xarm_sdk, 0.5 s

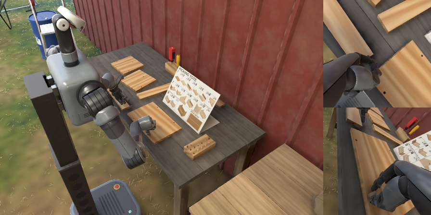R 404 4 826, 4 -2 -100, 62 78 1, 0, tips 16 34 124, 24 58 126, 6 45 65, -13 42 58. L 387 273 881, 24 -81 -54, -22 -59 78, 0, tips 35 -78 94, 29 -109 121, 6 -41 65, -13 -37 60. Base. Camera -112 -1044 2048, 38 65 -66, 86 -51 -1
right.set_servo_cartesian([404.4, 3.7, 825.6, 179.3, 2.4, 141.3])
right.set_gripper_position(4)
right.move_thumb(16.1, 34.2, 123.6)
right.move_index(24.4, 57.6, 125.7)
right.move_middle(5.6, 44.7, 64.9)
right.move_ring(-13.5, 42.1, 57.9)
left.set_servo_cartesian([386.5, 273.4, 881.5, 124.7, -18.7, 4.1])
left.set_gripper_position(0)
left.move_thumb(34.9, -77.6, 93.9)
left.move_index(29.4, -109.3, 121.1)
left.move_middle(5.6, -40.5, 65.0)
left.move_ring(-13.0, -37.4, 59.7)
base.move(0.0, 0.0, 0.0)

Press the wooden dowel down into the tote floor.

right.set_servo_cartesian([404.5, 3.4, 826.6, 179.2, 2.5, 141.3])
right.set_gripper_position(67)
right.move_thumb(17.1, 29.6, 123.6)
right.move_index(24.8, 63.5, 124.8)
right.move_middle(5.6, 43.7, 74.6)
right.move_ring(-13.4, 40.7, 65.6)
left.set_servo_cartesian([386.4, 273.2, 881.6, 124.7, -18.7, 4.1])
left.move_thumb(35.2, -77.8, 94.2)
left.move_index(29.4, -109.5, 121.0)
left.move_middle(5.6, -40.5, 65.5)
left.move_ring(-13.3, -37.4, 59.6)
